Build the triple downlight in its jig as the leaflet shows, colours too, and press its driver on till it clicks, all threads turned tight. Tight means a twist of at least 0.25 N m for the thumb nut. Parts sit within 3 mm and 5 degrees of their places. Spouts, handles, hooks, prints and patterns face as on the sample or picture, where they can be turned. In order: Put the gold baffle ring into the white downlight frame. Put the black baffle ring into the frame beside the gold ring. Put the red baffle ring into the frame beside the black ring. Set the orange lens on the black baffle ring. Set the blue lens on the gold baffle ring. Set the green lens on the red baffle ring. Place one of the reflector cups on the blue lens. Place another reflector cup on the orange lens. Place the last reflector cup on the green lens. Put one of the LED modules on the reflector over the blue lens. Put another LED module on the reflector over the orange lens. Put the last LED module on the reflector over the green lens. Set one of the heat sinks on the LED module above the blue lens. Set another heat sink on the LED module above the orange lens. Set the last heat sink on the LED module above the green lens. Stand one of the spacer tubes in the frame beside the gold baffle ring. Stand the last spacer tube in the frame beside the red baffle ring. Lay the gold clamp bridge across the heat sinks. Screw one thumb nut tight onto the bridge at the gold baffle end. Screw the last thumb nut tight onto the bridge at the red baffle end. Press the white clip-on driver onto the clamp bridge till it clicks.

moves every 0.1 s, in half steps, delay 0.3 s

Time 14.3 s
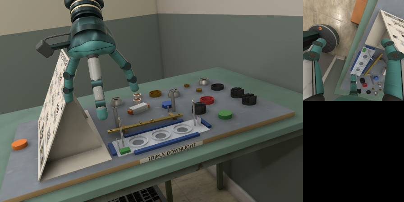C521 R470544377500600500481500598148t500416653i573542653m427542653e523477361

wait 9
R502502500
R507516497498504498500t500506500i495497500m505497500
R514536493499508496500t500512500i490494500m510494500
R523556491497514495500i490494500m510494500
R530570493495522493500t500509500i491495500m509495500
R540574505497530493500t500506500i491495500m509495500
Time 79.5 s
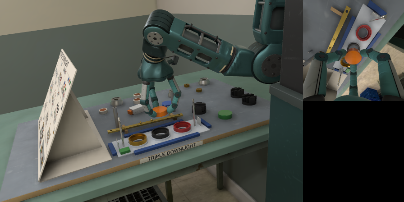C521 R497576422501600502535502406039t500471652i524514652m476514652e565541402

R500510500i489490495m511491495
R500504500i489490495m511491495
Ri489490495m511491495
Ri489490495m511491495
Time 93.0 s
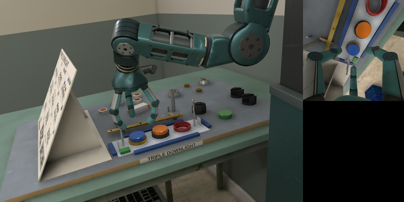C521 R481575415500600500527500404068t500457652i537521652m463521652e550528401

R507446504
R520442509500502498500
R552458523500510498500
R584482534500518500500
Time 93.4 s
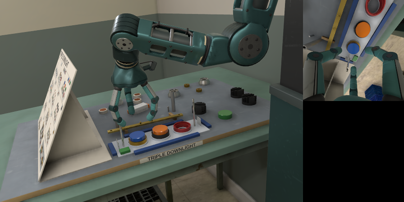C521 R481570415500600500527500404068t500457652i537521652m463521652e550528401

R603496543500524500500
R607498544500526500500
R607498544500530498500
R603500541500534498500
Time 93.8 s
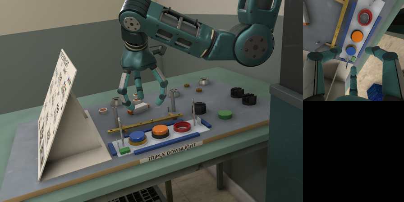C521 R493563420500600500518500402068t500457652i537521652m463521652e560530402

R597502540500536498500
R592504538500538498500
R582506534500538500500
R573508530500538500500
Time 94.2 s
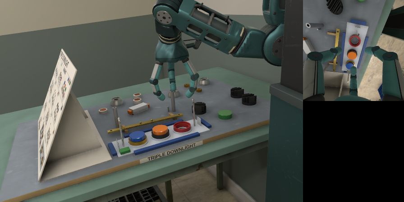C521 R515562429500600500496500400068t500457652i537521652m463521652e576531401

R563510527502538499500
R556514524502540499500
R551516520500540498500
R547520519500538498500
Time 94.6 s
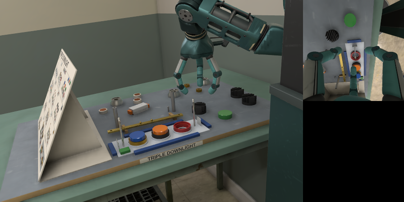C521 R532564436499600499469499405068t500457652i537521652m463521652e584530396

R543522518500538498500
R539526518500538500500
R534532514500538500500
R526536510500536498500
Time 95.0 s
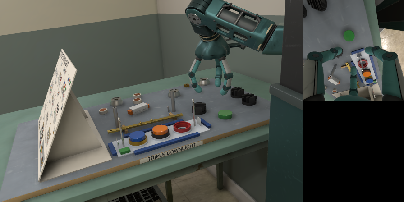C521 R543567441500600500443500418068t500457652i537521652m463521652e586529392

R517534508500534498500
R509528504500528500500
R503520503500520500500
R502514500500514500500
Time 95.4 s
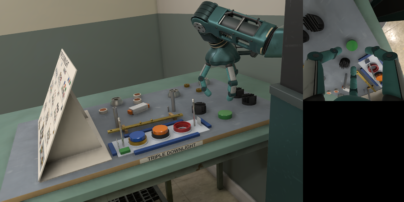C521 R549574443500600500423500436068t500457652i537521652m463521652e584529390

R500508500
R500504500500504500500
hold
hold
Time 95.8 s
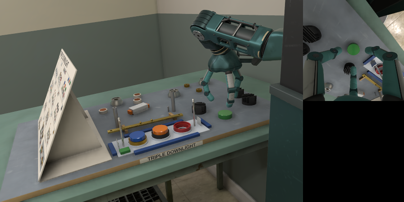C521 R550578444500600500415500448068t500457652i537521652m463521652e583529390

hold
R498520500t500504500i496498500m504498500
R498538500
R500548500t500504500
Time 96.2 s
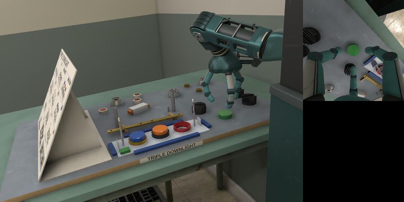C521 R550579444500600500414500448068t500457652i537521652m463521652e583529390

R500544502t500504500i496498500m504498500
R500534500t500504500i496498500m504498500
R500520500t500504500i496498500m504498500
R500508500t500504500i496498500m504498500
